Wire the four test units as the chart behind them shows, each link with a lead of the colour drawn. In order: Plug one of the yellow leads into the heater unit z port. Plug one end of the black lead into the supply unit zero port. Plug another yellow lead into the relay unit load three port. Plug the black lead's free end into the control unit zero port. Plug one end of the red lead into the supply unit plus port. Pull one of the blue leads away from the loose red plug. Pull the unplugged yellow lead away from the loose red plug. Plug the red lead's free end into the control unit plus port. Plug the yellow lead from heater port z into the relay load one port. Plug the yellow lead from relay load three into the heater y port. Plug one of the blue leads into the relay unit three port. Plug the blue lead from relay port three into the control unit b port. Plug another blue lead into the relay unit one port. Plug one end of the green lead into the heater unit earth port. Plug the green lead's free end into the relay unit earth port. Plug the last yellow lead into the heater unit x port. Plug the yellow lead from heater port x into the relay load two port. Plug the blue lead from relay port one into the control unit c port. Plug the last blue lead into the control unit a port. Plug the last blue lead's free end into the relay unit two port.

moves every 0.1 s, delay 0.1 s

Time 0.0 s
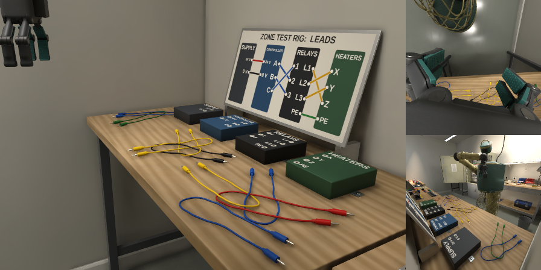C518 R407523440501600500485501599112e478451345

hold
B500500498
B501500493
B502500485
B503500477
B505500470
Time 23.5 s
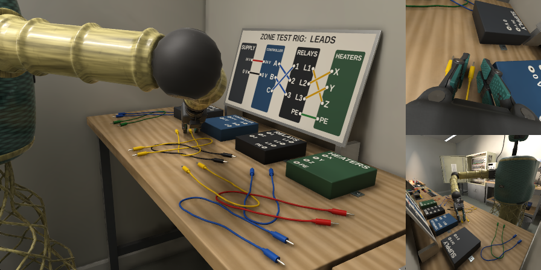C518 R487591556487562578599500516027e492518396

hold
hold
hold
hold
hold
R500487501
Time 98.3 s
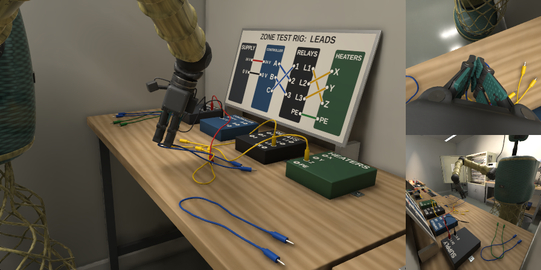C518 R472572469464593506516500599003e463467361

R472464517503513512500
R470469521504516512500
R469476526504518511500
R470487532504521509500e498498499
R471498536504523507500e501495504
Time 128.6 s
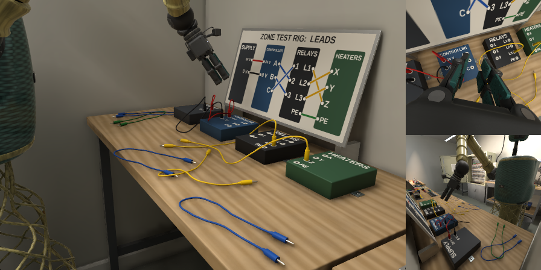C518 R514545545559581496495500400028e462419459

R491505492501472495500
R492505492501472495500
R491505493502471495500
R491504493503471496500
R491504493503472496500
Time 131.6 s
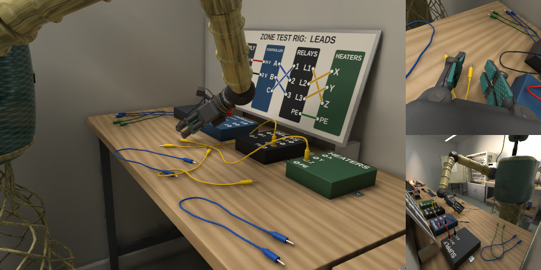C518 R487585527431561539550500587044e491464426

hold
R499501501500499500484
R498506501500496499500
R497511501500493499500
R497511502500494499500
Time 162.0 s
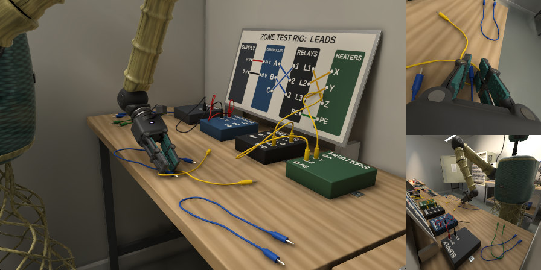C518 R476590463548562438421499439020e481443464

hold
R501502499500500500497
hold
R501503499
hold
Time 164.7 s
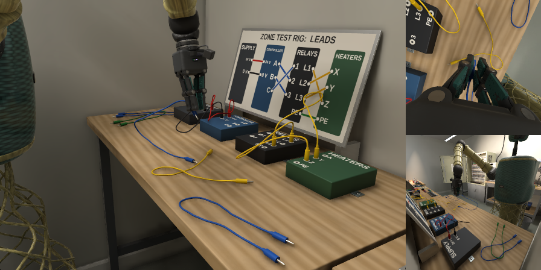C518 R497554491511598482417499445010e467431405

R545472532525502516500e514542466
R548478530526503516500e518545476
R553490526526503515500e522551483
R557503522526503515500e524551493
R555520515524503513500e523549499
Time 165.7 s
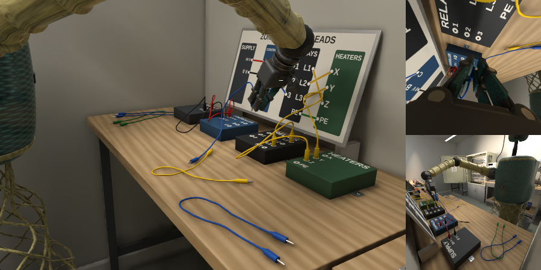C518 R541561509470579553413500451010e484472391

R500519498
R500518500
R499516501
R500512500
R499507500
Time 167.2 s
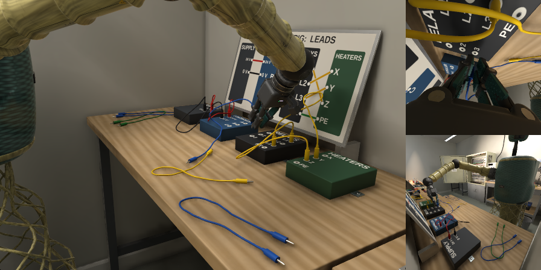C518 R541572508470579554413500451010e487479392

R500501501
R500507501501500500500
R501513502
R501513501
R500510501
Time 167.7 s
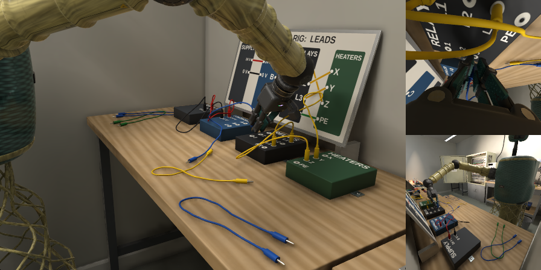C518 R541576508470578555413500451010e488481393

R499507500
R499505500
R500503501
R500502501
hold
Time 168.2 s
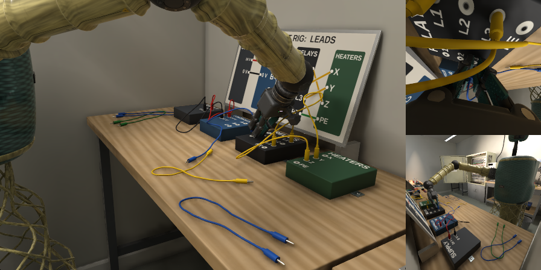C518 R541579508469578554413500451010e488483394

hold
hold
hold
R499501501495500497500
R499502501490500494500
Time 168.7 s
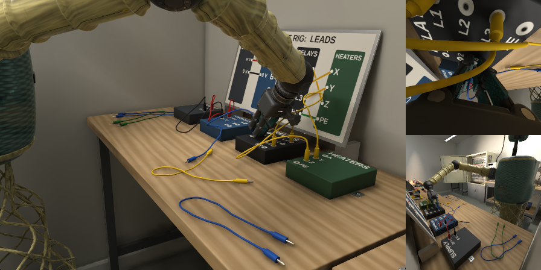C518 R541580508470579554413500451010e488483394

R499501501486500492500
R499501500483501491500
R500500500481500490500
R500499500481500489500
R500500500482500490500e496464539
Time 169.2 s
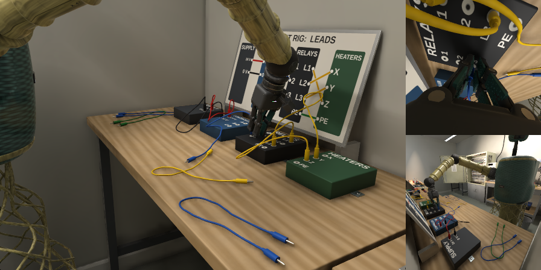C518 R541579509483594530413500451011e488467406

R499501500485500492500
R500505499491500496500
R501510499
R501512499
R500513499
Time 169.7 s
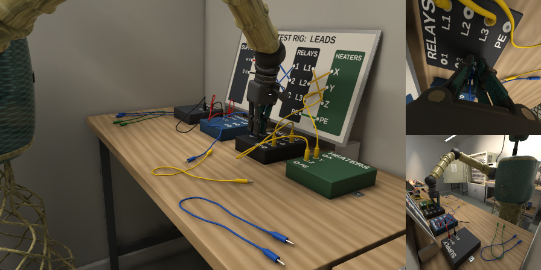C518 R541579509492599515413500451010e487455419

R500510500
hold
R500507500
R500503500
R500502500
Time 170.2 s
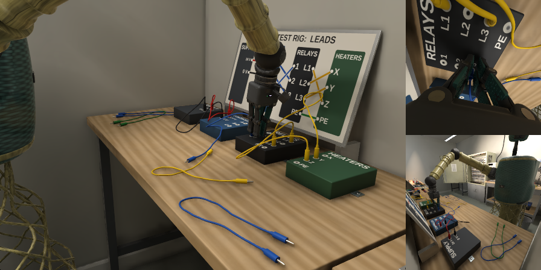C518 R541580509492599515413500451010e487456419

hold
hold
R500501500500500500510
R500500500500500500508
hold
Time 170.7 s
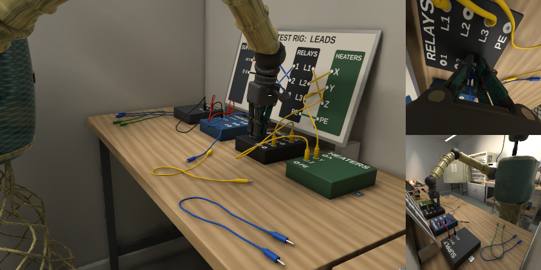C518 R541580508492599514413500451018e487455419

R500496500500500499507
R502487496
R504476491
R502462488499501500500
R498450487497503499500e482473486
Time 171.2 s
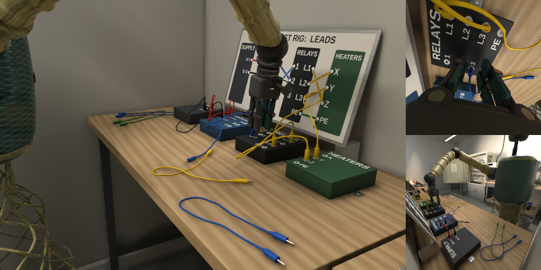C518 R543573506493599514412501452028e485452417

R489444490494507497500e475461494
R480448493490511496500e471453507
R473466494485516495500
R470487493482520495500
R469501493480521496500
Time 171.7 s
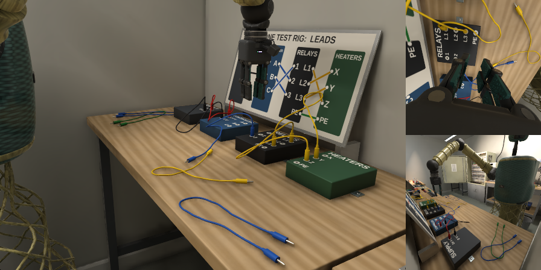C518 R534550501501600498405501470028e472431418

R469505493480521497500
R469506493479521498500
R469507492479521500500
R468508493480521502500e494498554
R468508493480522504500e498504548
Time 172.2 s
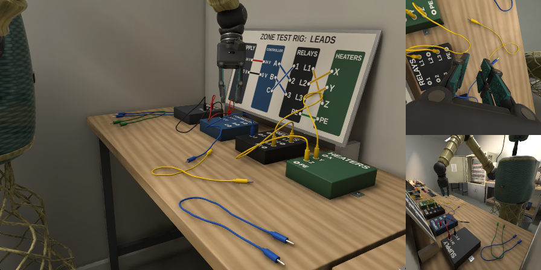C518 R517552496497593462400500509028e461417448

R469507493480522505500e501509545
R468508494480521506516
R468514494481521508500
R469523493482521509500
R476540494486516508500
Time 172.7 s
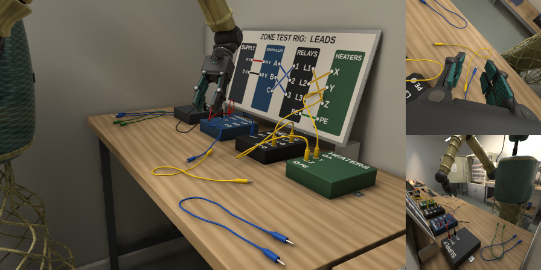C518 R501558492468573439412500547044e462422471

R484554496491511506500e529545522
R491553497495507504500
R495543497498503502500
R497530499
R498519500500501500500
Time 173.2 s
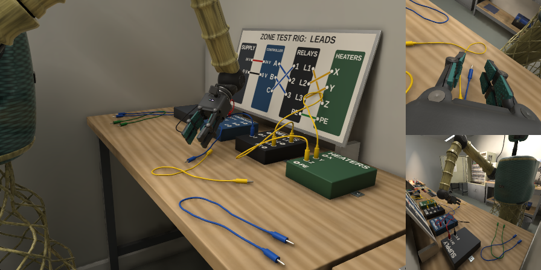C518 R494582490453562437420500559044e475442482

R499509500
hold
hold
hold
R498505498500499500484
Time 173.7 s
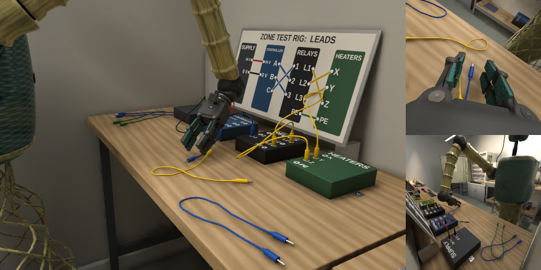C518 R494586490453562437420500560044e476446483

R497511495500498500500
R496511495500498500500
R496508497
R497506499
R498505499
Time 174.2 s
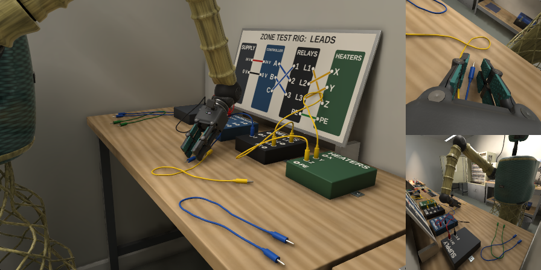C518 R492590488454562436419500558028e477448484

hold
hold
R499503499500500500491
hold
hold
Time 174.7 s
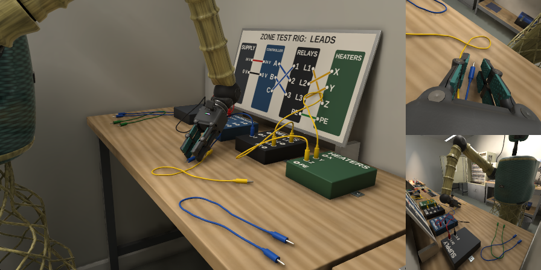C518 R492591488455562436419501558023e477448485

hold
hold
R500502499500500500491
R500502499500500500491
R500502500500500500488
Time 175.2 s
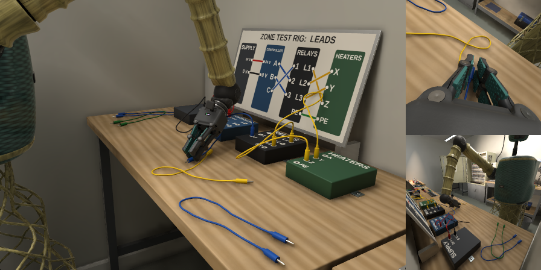C518 R492591488454562436419500558011e477448485

hold
hold
hold
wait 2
Re506503490
Re512506478
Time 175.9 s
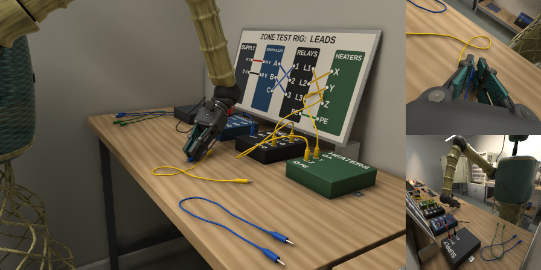C518 R492591488454562436419500558010e477448485

Re515509470
R500501499e516511468
Re515511467
Re515514467
Re514516468
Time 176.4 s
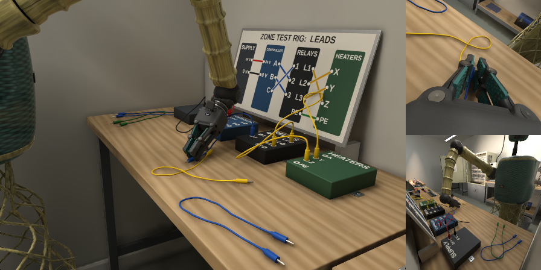C518 R492591488455562436419500558010e484452471

Re514517469
Re513518469
Re512519470
Re511520470
Re511522471
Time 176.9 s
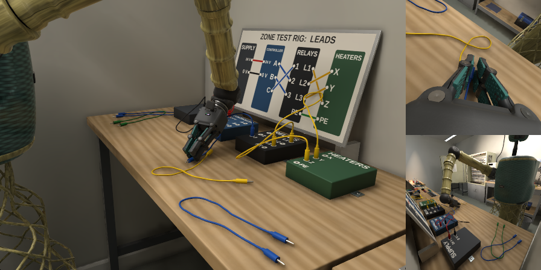C518 R492591488455562436419500558010e491461454

Re510524472
R499501499e509524473
R500493499e505515478
R500481499e499497485
R499465500e493481488
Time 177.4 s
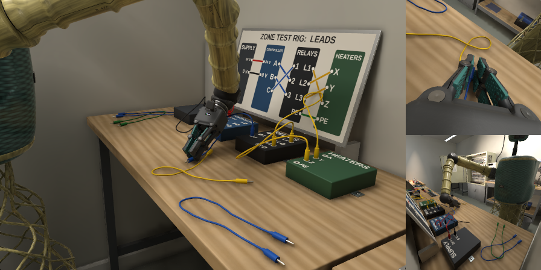C518 R492590488454562436419500558010e495471440

R498450501e489471487
R496442502501501499500e485465481
R493439502503504498500e482464473
R486446504508509494500e480466463
R480457507513513489500e477469453
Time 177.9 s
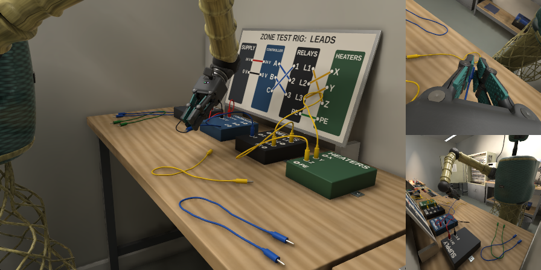C518 R491564488454565439420500560010e488455430

R482469510515516486500e477475452
R491478513516518484500e478482456
R503485518515518483500e481486464
R513490520513518482500e485490474
R522492524511520483500
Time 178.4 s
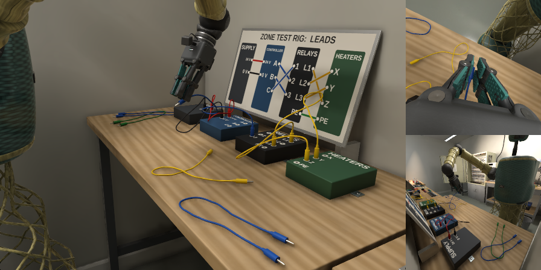C518 R485548494463588472441501580010e476443407

R528493528509522484500
R533493532506524486500e496488511
R536494535504526489500e500490522
R537496537502527491500e501489531
R535498537501527491500e500487537
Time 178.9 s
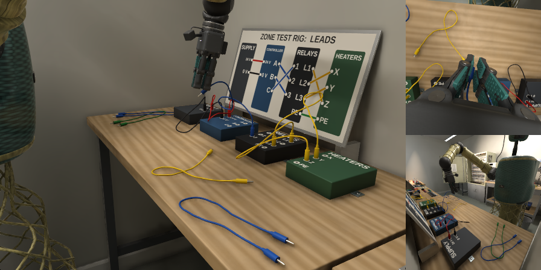C518 R500544510482598496479500598010e473437409

R529499533500526488500e496482539
R522501529499525485500e489475542
R516502525497523483500e483471549
R514502524495523482500e479470557
R513503523494523482500e476471566
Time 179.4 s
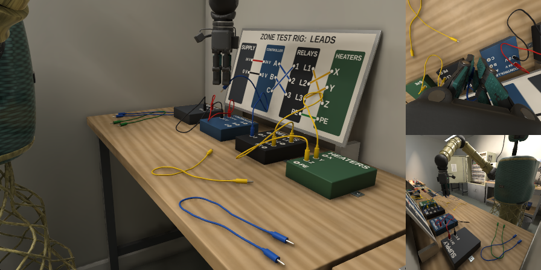C518 R515544526503600499525501597010e470426431

R513503523493522483500e474476573
R513502522491522484500e473484578
R513502522489523485500e474494581
R512503522488523486500e477504581
R512505523487522487500e486516573
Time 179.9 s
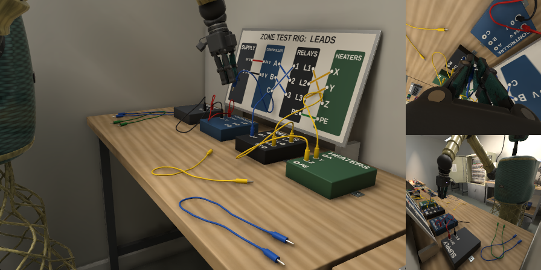C518 R522545538527594478563500578010e457416469

R511513523487521488500e493528570
R509526522487520490500e498540570
R505535519490514493500e502541557
R501539513495506496500e505533536
R498533505e506522519
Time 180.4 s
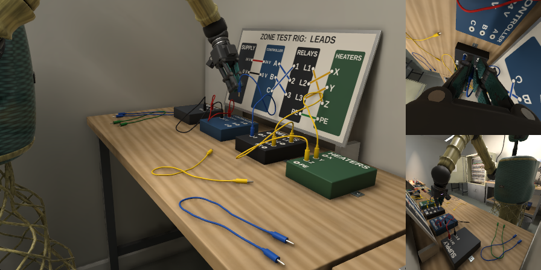C518 R527555549530580447587501550010e454432504

R498523501500500499500e504513510
R498517501e504510506
R499517502
R500516501
R500511500
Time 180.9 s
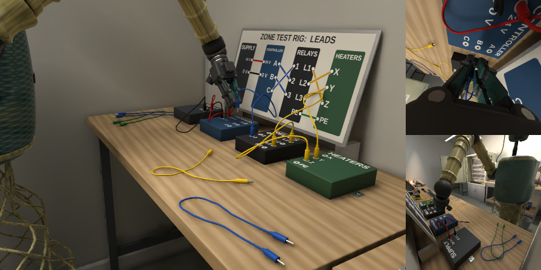C518 R527568551530578446587500549010e457440511

R499507500
R499504500
hold
hold
R500500499
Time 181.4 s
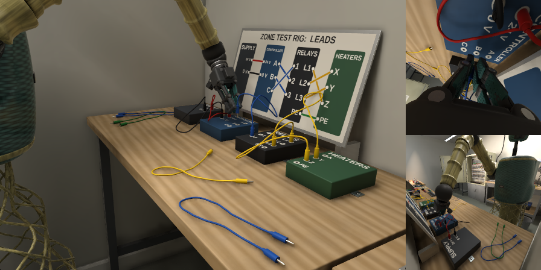C518 R527572551531579446587500549010e457442512

hold
hold
R500504501
R501511502499500500500
R501514502
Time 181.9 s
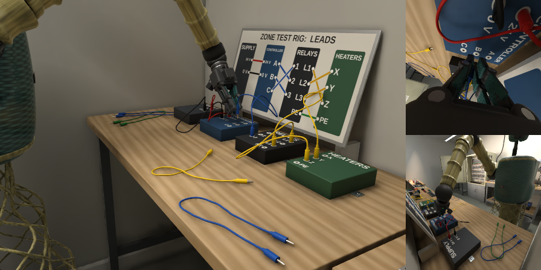C518 R527574551530579446587500549010e457443513

R501512501e505509502
R500508500
R500506499
R500504500
R500503501
